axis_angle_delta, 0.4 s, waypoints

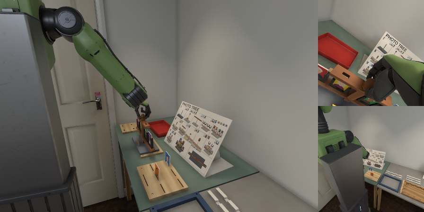R 339 -447 201, -6 0 -100, 4 -100 0, 19, tips 14 29 124, 24 64 125, 6 63 125, -10 41 57. Base. Camera -659 -306 558, 93 -23 -28, -25 -97 -3

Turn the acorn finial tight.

position: 0.1 0.0 0.1; rotation: -0.76 0.46 -0.46 0.3; gripper: 2.1; thumb: 0.0 -0.2 0.0; index: 0.0 0.2 0.0; middle: 0.1 0.2 0.0; ring: 0.0 0.0 0.0
base: 0.0 0.0 0.0
